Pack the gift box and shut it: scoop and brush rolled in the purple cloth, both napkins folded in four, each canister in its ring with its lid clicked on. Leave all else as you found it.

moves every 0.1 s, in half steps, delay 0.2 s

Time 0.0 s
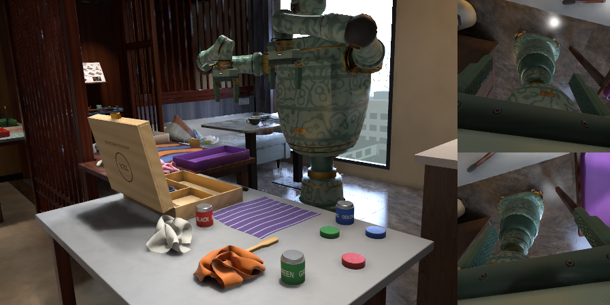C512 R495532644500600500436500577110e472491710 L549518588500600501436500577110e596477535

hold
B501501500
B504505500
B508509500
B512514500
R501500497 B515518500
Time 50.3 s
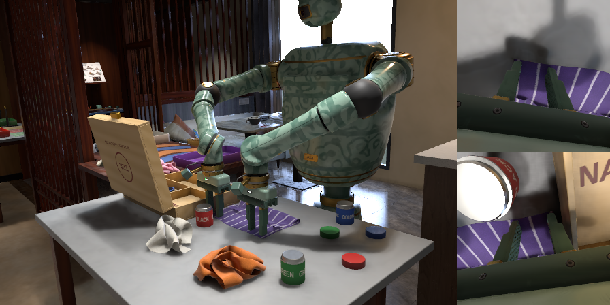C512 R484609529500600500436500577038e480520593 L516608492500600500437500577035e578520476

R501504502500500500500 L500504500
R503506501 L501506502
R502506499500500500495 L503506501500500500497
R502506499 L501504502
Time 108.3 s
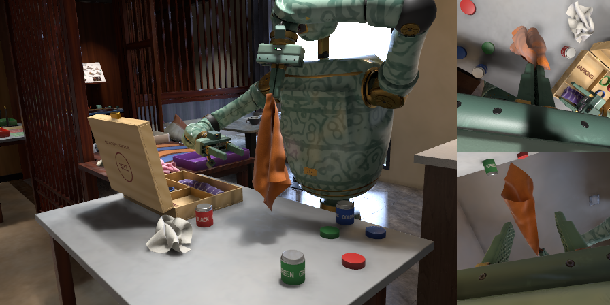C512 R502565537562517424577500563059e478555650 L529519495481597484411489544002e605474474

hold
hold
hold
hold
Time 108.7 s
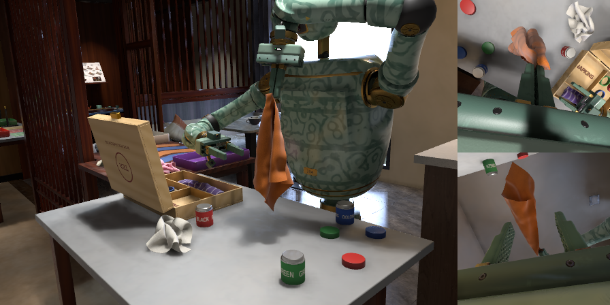C512 R502565537562517424577500563059e478555650 L529519495481597484411489544002e605474474

hold
hold
hold
hold
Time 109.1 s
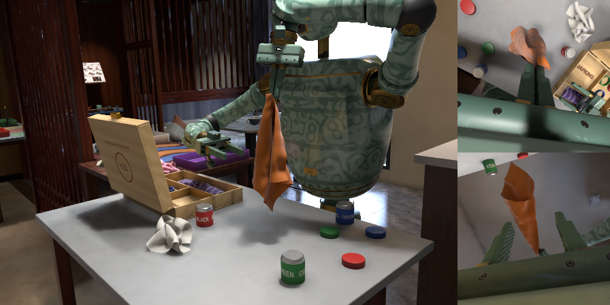C512 R502565537562517424577500563059e478555650 L529519495481597484411489544002e605474474

hold
hold
hold
L500500500501492502500
R502500499 L500500500504484503500
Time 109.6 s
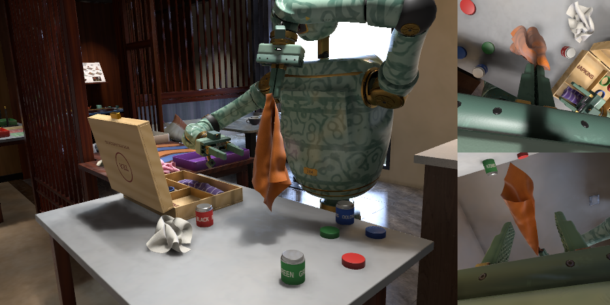C512 R502565537562517424577500563059e478555650 L529519495481597484411489544002e605474474

R501500497499500498500 L501500502504476505500
R501500497 L503500501507468506500
R503500496497500499500 L503502501507464506500
L500502500507464506500
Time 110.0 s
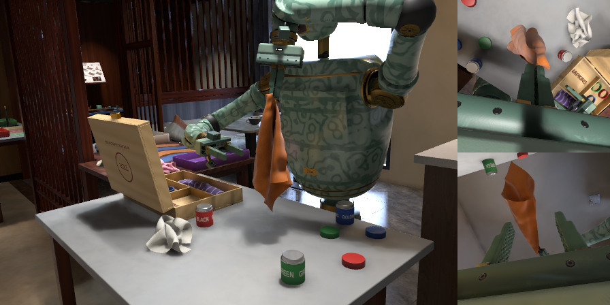C512 R502565536562517424577499563059e478555650 L529519495480597484406486531002e605474474

R501500497 L500502500508466507500
R501498497499500498500 L500500500508466507500
R503498496 L503500501507464506500
R503500496497500499497 L503500501507464506500
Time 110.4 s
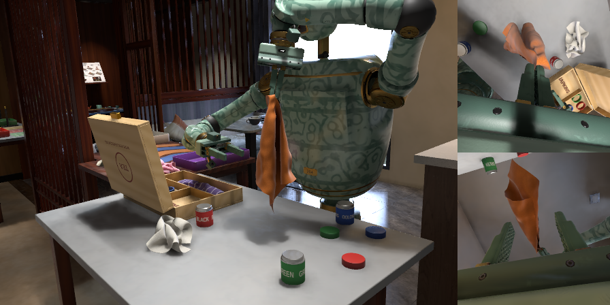C512 R502565536562516423577500563059e478556649 L529520495480597484402481505002e604475473

R501500497497500499497 L501502502508466507500
R501500497 L500502500508466507500
R501500497499500498500 L500502500507464506500
R501500497 L501500502507464506500
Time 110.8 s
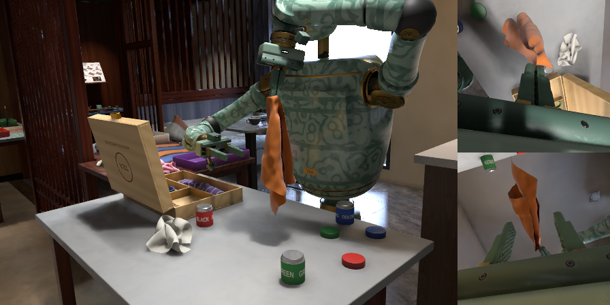C512 R502565535563514423577500563056e478557649 L529520495480597484405477478002e604476472

R501500497497500499500 L501500502507466506500
R503500496497500499500 L502502499507466506500
L502502499508464507500
R504500498499500498500 L501502502508464507500
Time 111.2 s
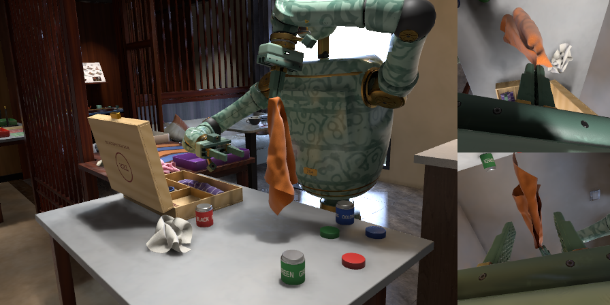C512 R502565534563512423577500563056e479558648 L529520495481597484416475452002e604477472

R503500496 L501500502507466506500
R501500497497500499500 L500500500505466506500
R501500497 L500500500505464506500
R501500497497500499497 L501502502507466506500
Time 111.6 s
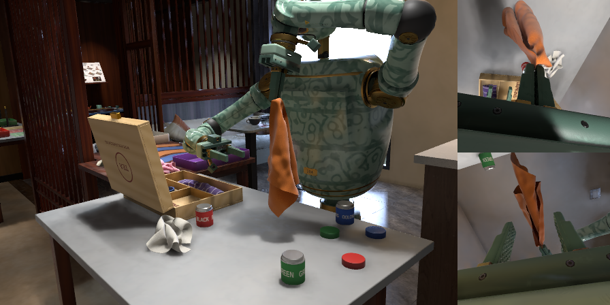C512 R503565533563511423577500563056e479559647 L529521495480597484433475431002e604478471

R501500497497500499497 L501502502508466507500
R501500497 L502502499508464507500
R503498496499500498500 L502502499507464506500
L501500502507466506500
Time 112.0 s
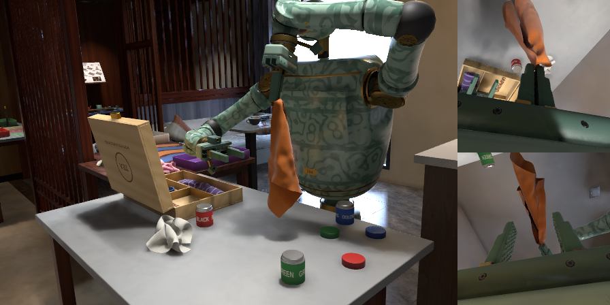C512 R503566533563509423577500563053e480560646 L529521495480597484455476414002e603479471

R501500497499500498500 L501500502507466506500
R501500497497500499500 L501502502507464506500
R503500496 L500502500508464507500
R503500496499500498500 L500502500508466507500
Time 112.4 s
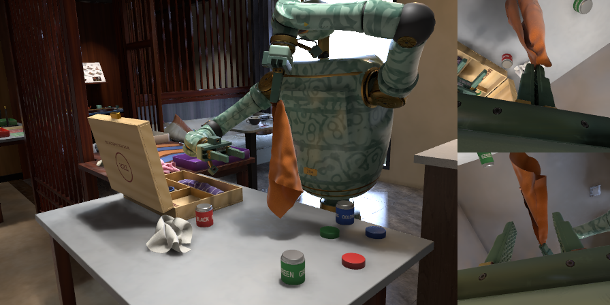C512 R503566532563508423577500563053e480561646 L529522495480597484477479405002e603480470

R501500497499500498500 L503500501507466506500
R502500499497500499500 L503500501507466506500
R502500499 L501502502507466506500
R503500496499500498497 L500502500507464506500
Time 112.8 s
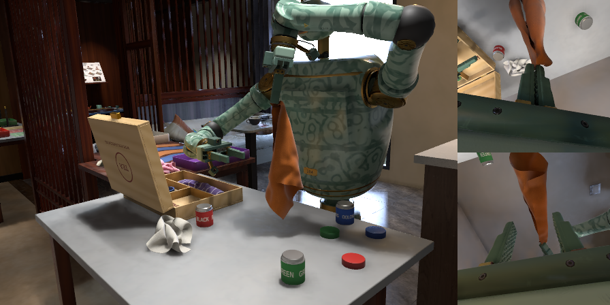C512 R503566531563506423577500564053e480562645 L529522495480597484507485401002e602481470

R503500496499500498500 L500502500507464506500
R501502497 L500500500508464507500
R501500497497500499500 L503500501508466507500
L503502501507466506500
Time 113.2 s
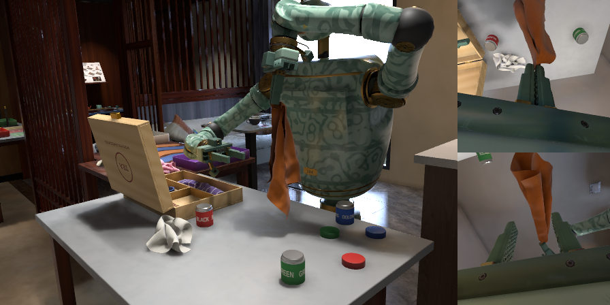C512 R503566531564505423577500564050e481563644 L529523495480597484533491406002e602482469

R501500497 L501502502504472505500
L500500500504480503500
L500498500503490501500
hold
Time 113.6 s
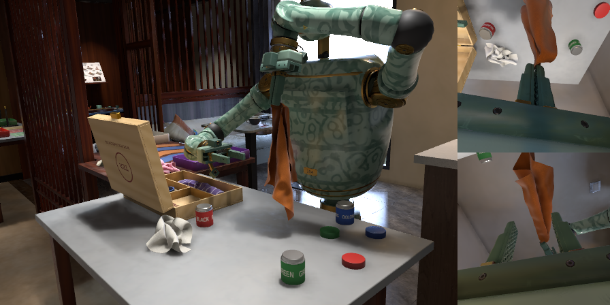C512 R503566530564504423577500564050e481563644 L529523495480597483552496415002e601484469

L501500502
hold
hold
hold
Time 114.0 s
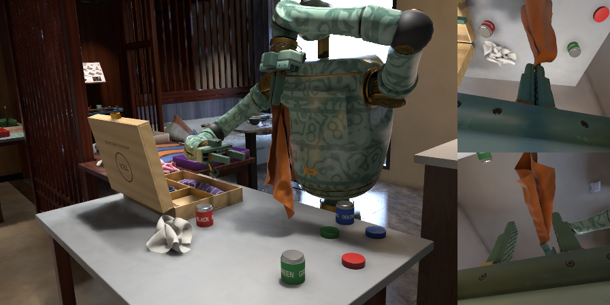C512 R503566530564504423577500564050e481563643 L529523495480597484556498417002e601484469

hold
hold
hold
hold
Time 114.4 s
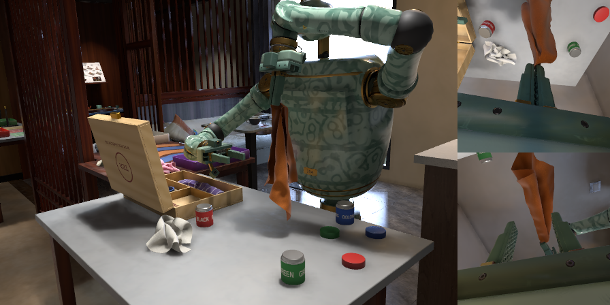C512 R503566530564504423577500564050e481563643 L529523495480597484556497417002e601484469

hold
hold
hold
hold
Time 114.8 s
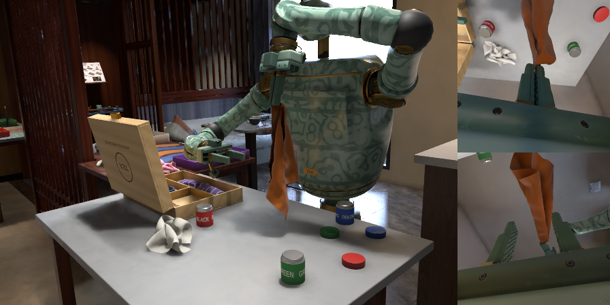C512 R503566530564504423577500564050e481563643 L529523495480597484556497417002e601484469

hold
hold
R503498501 L500498500499504498500
R504498498 L500498500499512494500
R504500498 L501500502501518488500
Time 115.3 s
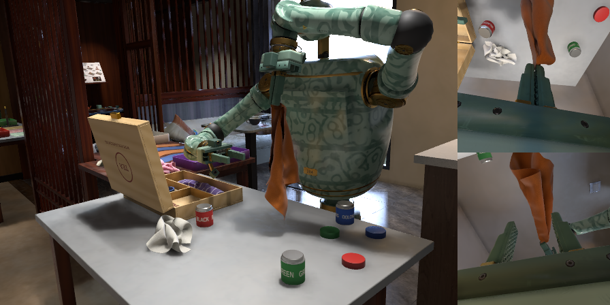C512 R503566530564504423577500564050e481563643 L529523495480597484556497417002e601484469

R505500497500500500497 L501500502502524486500
R505500497 L500500500501526484500
R505500497501500502500 L500500500500526482500
R505498497 L498498501500526485500
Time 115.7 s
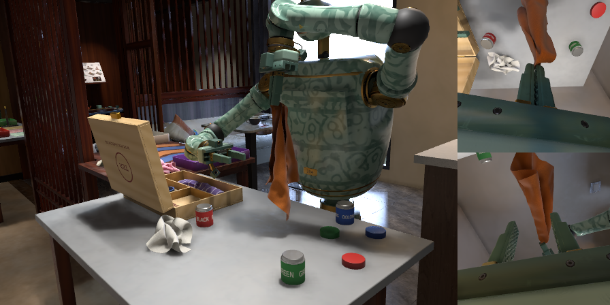C512 R504566529563504423577500564047e481564643 L529523495487598487542494410002e600483470

R505498497 L500498500500526485500
R505500497502500499500 L500500500501526484500
R504500498503500501497 L499500498501526484500
R504498498 L499498498500524485500
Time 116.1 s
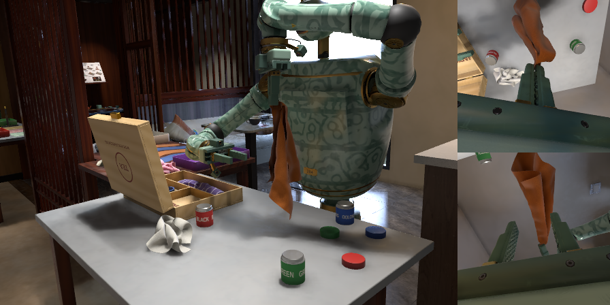C512 R505566529563505423577500564047e481564643 L529523495495599489525490404002e596480472

R505498497 L500498500499526483500
R505500497 L500500500500526482500
R505500497 L499498498501526484500
R505500496 L499498498501526484500
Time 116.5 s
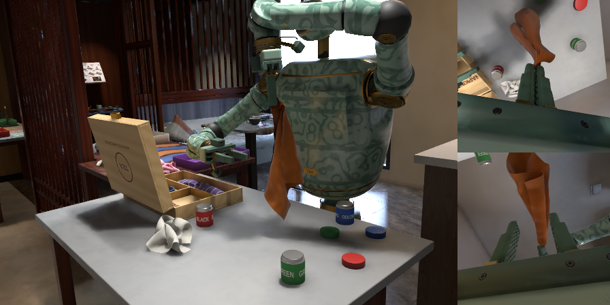C512 R506566528563506423577500564044e481563642 L528523495505599489505489401002e592477476

R505500497501500502500 L502498499500526485500
R504500498 L502498499500526485500
R504498498503502501497 L499498498499526483500
R505498497 L498498496500524482500
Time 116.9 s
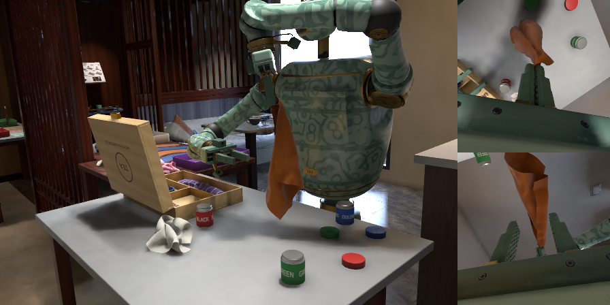C512 R507567527564506423577500564044e481563641 L528523494515598488484491402002e589474480

R505498497 L499498498501526484500
R505498497 L499498498500526485500
R505500497501500502500 L499498498500524485500
R504500498 L499498498500520487500
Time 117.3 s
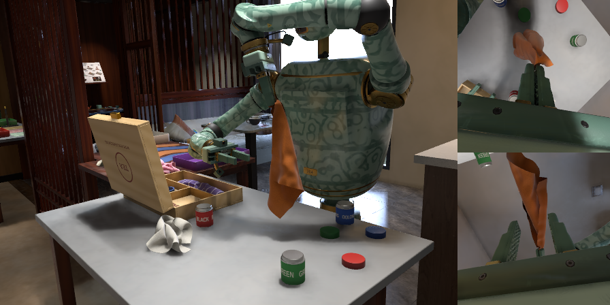C512 R508567527563507423578500563041e480563641 L528523494525596485464495407002e584472485

L499498498500516491500
L502498499500508496500
R503500501 L503498501499502498500
hold
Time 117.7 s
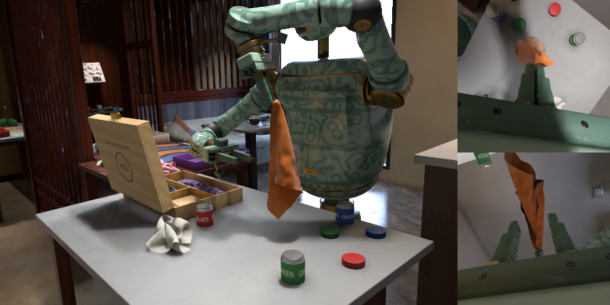C512 R508567526563508423578500563041e480563641 L527523493531593481449499414002e581470489

hold
hold
hold
hold
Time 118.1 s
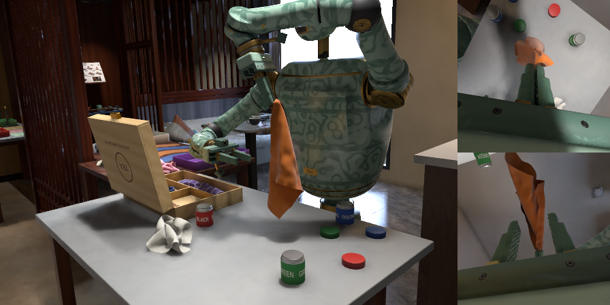C512 R508567526563508423578500563041e480563641 L527523493532593481449499414002e581470489

hold
hold
hold
hold
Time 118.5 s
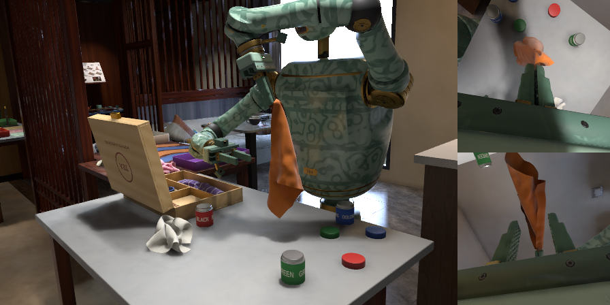C512 R508567526563508423578500563041e480563641 L527523493532593481449499414002e581470489

hold
hold
hold
L500498500500492500500
L502498499501484502500
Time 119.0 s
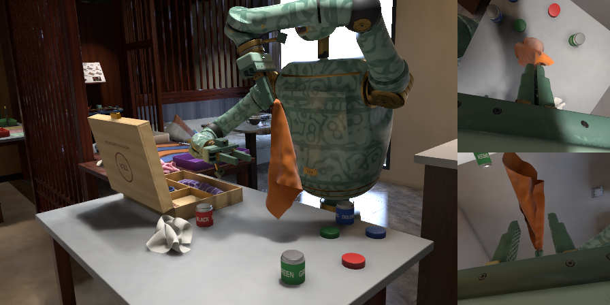C512 R508567526563508423578500563041e480563641 L527523493532593481449499414002e581470489

L503500501501474502500
L503500501501466502500
L503500501501462502500
L503500501501462502500
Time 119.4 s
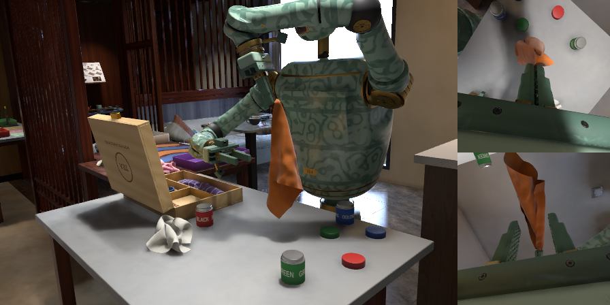C512 R508567526563508423578500563041e480563641 L528523493533593485459499409002e581470489

L503500501500462500500
L501498502500462500500
L501498502501462502500
L501500502501462502500
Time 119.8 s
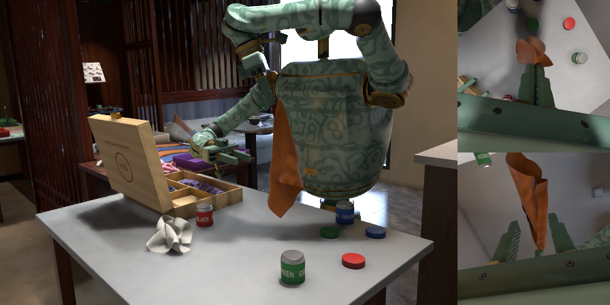C512 R508567526563508423578500563041e480563641 L528523493536593495487499401002e580472487

R502498499 L500500500501462502500
L500500500501462502500
L500500500501462502500
L501500502501464502500
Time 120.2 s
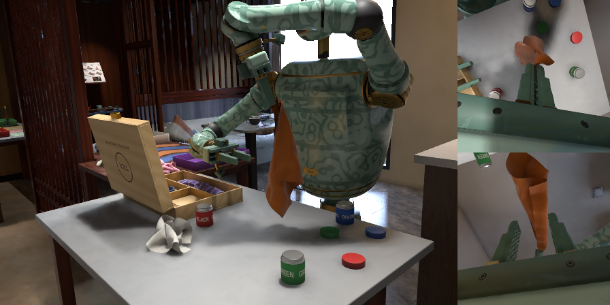C512 R508567526563508423578500563041e480563641 L528523493535594505515500401002e580475485

L502498499501462502500
L502498499500462500500
L502500499500462500500
L503500501501462502500
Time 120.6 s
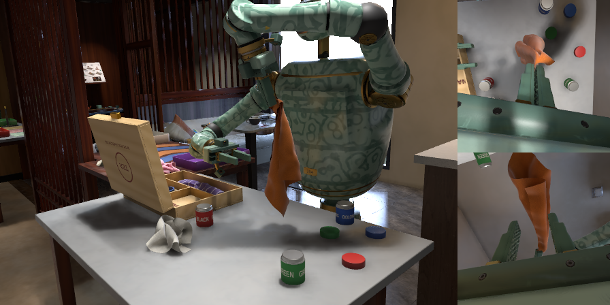C512 R508567526563508423578500563041e480563641 L528523493532594514539500408002e582477481

L503500501501462502500e513522476
L502500499500462500500
L504498498500462500500
L504498498500462500500
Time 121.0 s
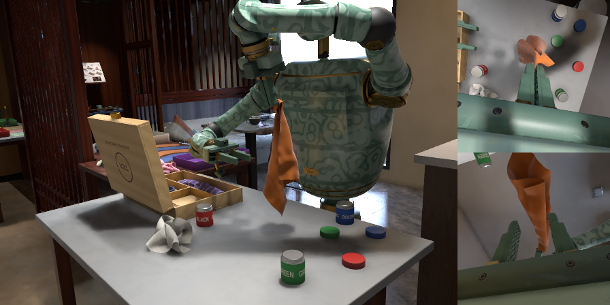C512 R508567526563508423578500563041e480563641 L528523493525594523566500425002e585481477

L504498498500462500500
L502500499501462502500
L502500499501462502500
L504500498502462499500
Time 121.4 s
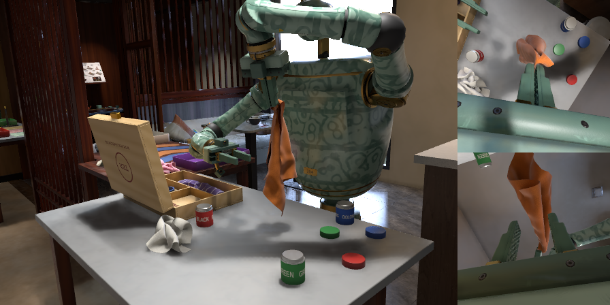C512 R508567526563508423578500563041e480563641 L528523492518594529585500447002e589485473

L504500498502462499500
L503498496500464500500
L503498496500470500500
L502498499500478500500
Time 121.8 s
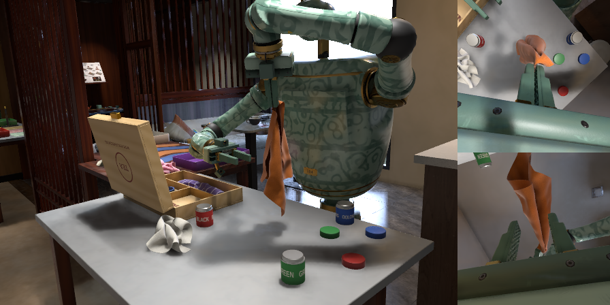C512 R508567526563508423578500563041e480563641 L529523492509594533596500473002e594488469

hold
hold
hold
hold
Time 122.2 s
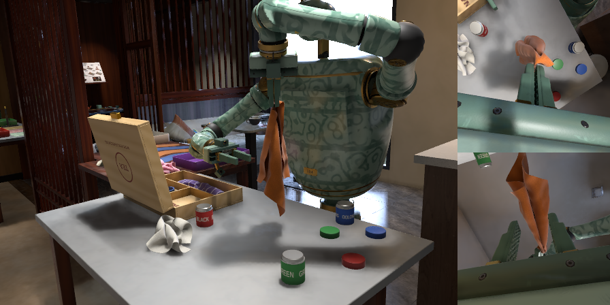C512 R508567526563508423578500563041e480563641 L529523491504594534599500490002e596490468

hold
hold
hold
hold
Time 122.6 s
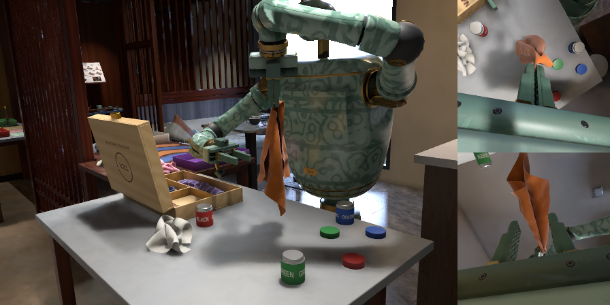C512 R508567526563508423578500563041e480563641 L529523491504594534599500489002e596490468

hold
hold
hold
hold
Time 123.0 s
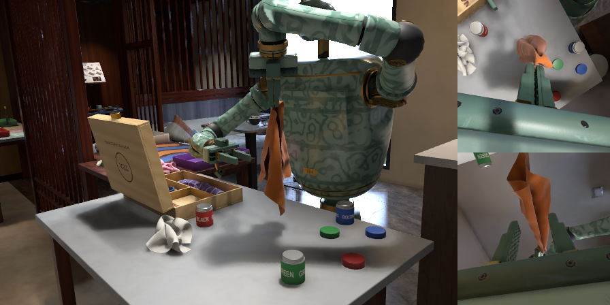C512 R508567526563508423578500563041e480563641 L529523491504594534599500489002e596490468

L500500500500498500500
hold
hold
hold
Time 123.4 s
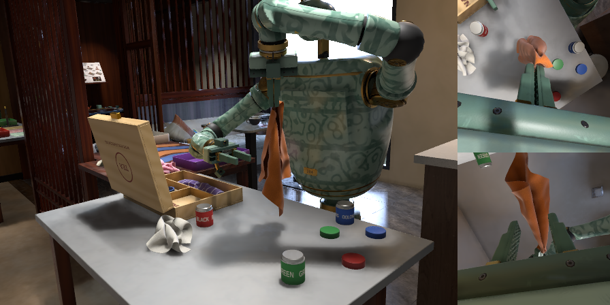C512 R508567526563508423578500563041e480563641 L529523491504594534599500490002e596490468

R506504495500506500500
R514508487500514500497
R521512479500522500500
R526512475500530500500
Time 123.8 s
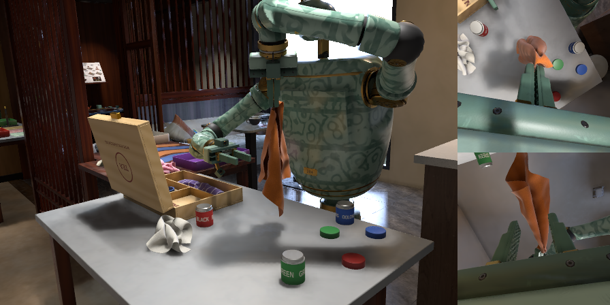C512 R508567526562508422578500563041e480563641 L529523491504594534600500490002e596490468

R528514471500534500500
R531512472500532500497
R532506474497526499500e440414453
R521506484497522499500e442404443
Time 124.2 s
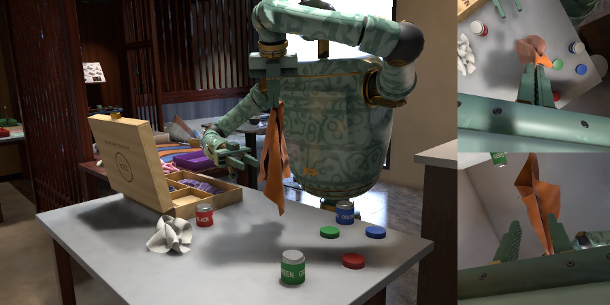C512 R514570520545508411589500545038e481564641 L529523491504594534600500490002e596490468

R510514489502522499500e467436449
R508512489503520501500
R512510488501518502500
R509506491
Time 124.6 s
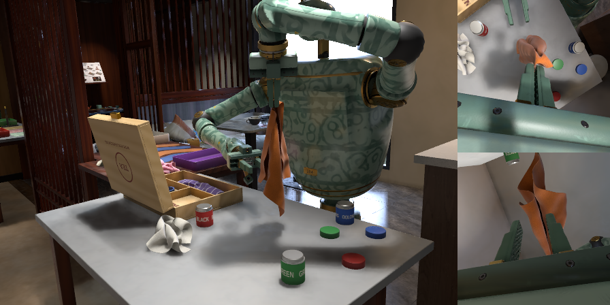C512 R519572516528506404596499528035e472549631 L529523491504594534600500490002e596490468

R505502497500504500500
L501498502
hold
hold
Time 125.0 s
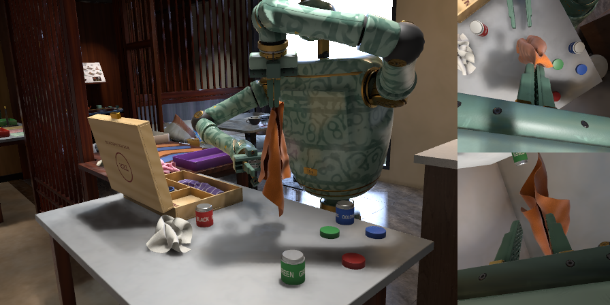C512 R520573514520507402598500520035e472549626 L529523491504594534600500490002e596490468

L503498501501496502500
R500500500 L503498501501488502500
L502498499500480500500
L500498500500474500500
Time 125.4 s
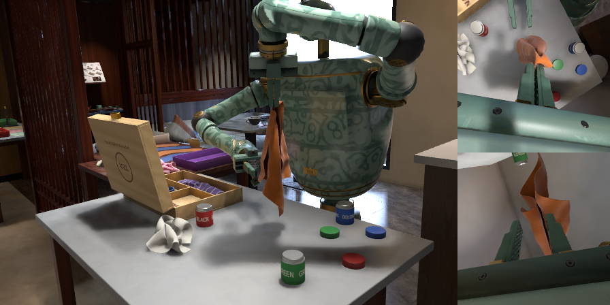C512 R520573514520507402598500520035e472549626 L529523491503594534600500490002e597490467

L500498500500472500500
L502498499500470500500
L502498499500470500500
L502498499500470500500
